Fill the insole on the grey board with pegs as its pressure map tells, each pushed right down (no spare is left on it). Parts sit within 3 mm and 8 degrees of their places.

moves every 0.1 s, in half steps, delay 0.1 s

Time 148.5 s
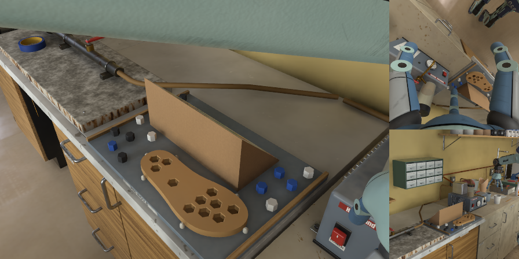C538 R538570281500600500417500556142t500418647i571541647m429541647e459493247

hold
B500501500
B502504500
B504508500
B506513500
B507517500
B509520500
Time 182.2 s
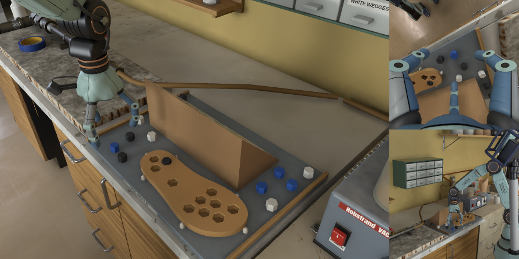C538 R446615399500600500527500596088t500442647i542524646m456525647e418499337

R500506500t500509500i489494489m510494491
R500508500t500509500i489494489m512493487
R500508500t500511495i490494493m510494490
R500506500t500512491i491495497m509495495
R500506500500502500500t500512488i496498499m507496498
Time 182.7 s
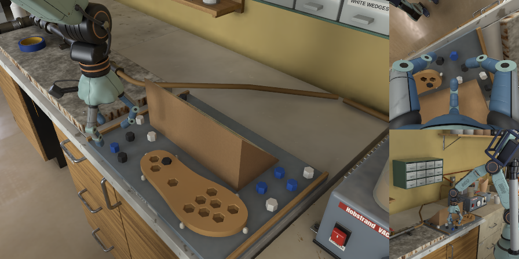C538 R446617399500600500528500596051t500458644i525515633m474515634e418500338

R503506499t500512490i497498499
R503508499t500509495i498499500
R500508500t500507498
R500506500500502500500t500505500
R500506500t500495502i497498498m503498498
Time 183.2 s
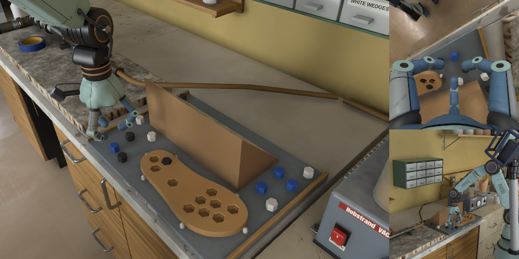C538 R446618399500600500529500596033t500474633i520512633m479512633e419500339

R500508500t500501500i500499500m501500500
R500508500t500503499i501500500
R500520500i501501501m499501501
R500536500
R500530500500502500500
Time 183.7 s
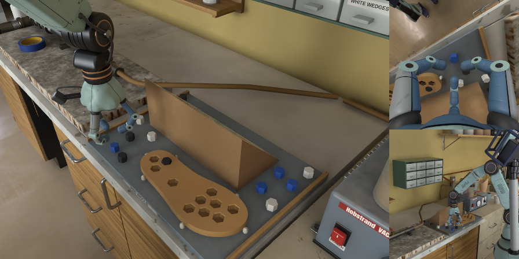C538 R446622399500600500529500596030t500476633i520512633m480512633e420502341

R500514500
hold
hold
R500518500t500503500i497498500m503498500
R500534500t500505500i496497500m504497500
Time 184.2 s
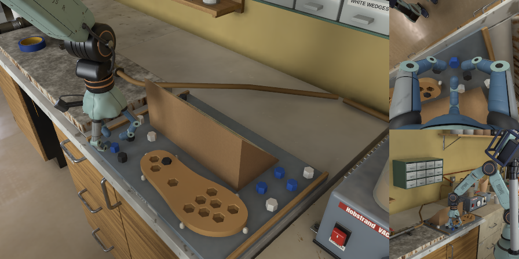C538 R446626399500600500530500595030t500477633i520512633m480512633e421503343

R500528500i496497500m504497500
R500510500t500504500i495497500m505497500
R501502498t500503500i495498500m505498500
Rt500504500i495498500m505498500
Rt500501500i499500500m500500499
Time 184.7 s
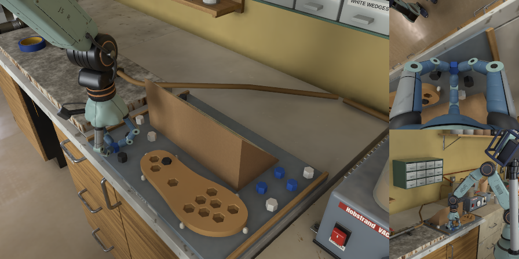C538 R446631399500600500530500595017t500483633i514508633m486508633e422504345

Rt500501498i495497497m504497497
Rt500504496i491495493m508495494
Rt500507495i489493491m511494492
R500500500t500506497i491495494m509495495
R500486500t500507496m509495494
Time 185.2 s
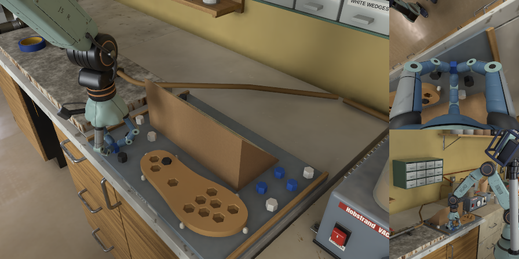C538 R446630399500600500530500595014t500484632i513507632m487507632e422504345

R500470500t500506497i492495495m508495495
R501460498502506501500t500504497i494496495m507496495
R506458497500514500500
R522470485500522500500
R539486471500528500500t500505497m507496496
